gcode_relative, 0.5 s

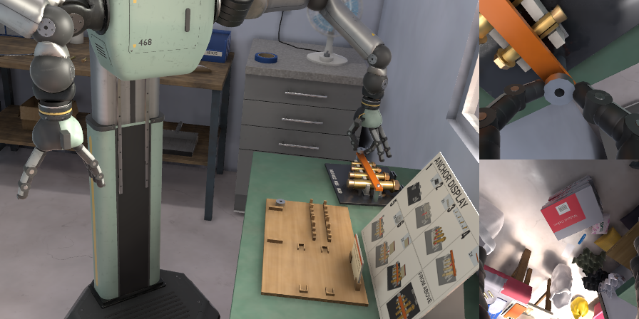R 381 -358 249, 0 0 -100, 0 100 0, 126, tips 0 -75 145, 23 74 147, 0 74 147, -23 74 147. L 283 664 82, 0 0 -100, -96 -27 0, 21, tips 0 20 145, 23 -85 142, 0 -18 146, -23 -88 141. Camera 1330 -633 788, -72 54 -44, 57 82 8

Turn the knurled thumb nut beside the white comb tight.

T2 G91 G1 X-0.7 Y-0.6 Z0.0 A-0.1 B-0.2 C-60.8 S6.1
T2 M100 (index) 0.0 3.7 1.2
T2 M100 (ring) 0.0 3.9 2.1
